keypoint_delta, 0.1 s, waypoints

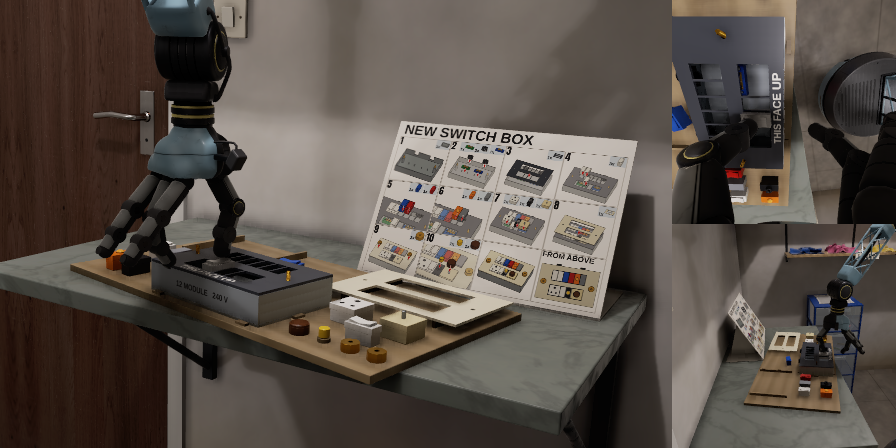R -191 275 1128, 2 100 1, -69 2 -72, 69, tips 0 -49 177, 30 125 157, 0 44 178, -30 125 157. Camera 374, 1 20 98, 100 -4 0

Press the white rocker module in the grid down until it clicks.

R495488520516502487479499506t500496499i500500500m500502500r500500500
